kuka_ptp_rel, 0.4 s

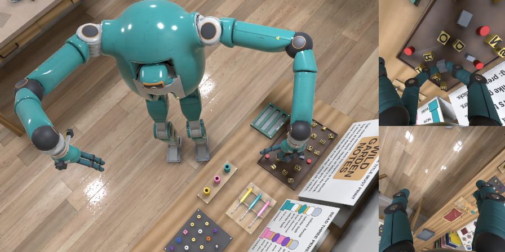R joints 98 55 -59 74 -84 110 132, 529 -228 339, 0 0 -100, 0 100 0, 126, tips 0 -75 146, 12 74 147, -12 74 147. L joints 61 90 -76 86 -79 64 96, 414 518 55, 2 -4 -100, 2 100 -4, 57, tips 0 16 145, 12 -103 128, -12 -13 148. Torso joints 485. Base. Camera 910 274 1361, -45 -11 -89, 0 99 -12

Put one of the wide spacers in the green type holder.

R: PTP_REL {A1 -0.02, A2 0.05, A3 0.02, A4 0.08, A5 0.02, A6 0.00, A7 0.03}
L: PTP_REL {A1 -2.53, A2 8.38, A3 0.54, A4 15.62, A5 -3.90, A6 -1.44, A7 -16.49}
L: GRIP(41.7)
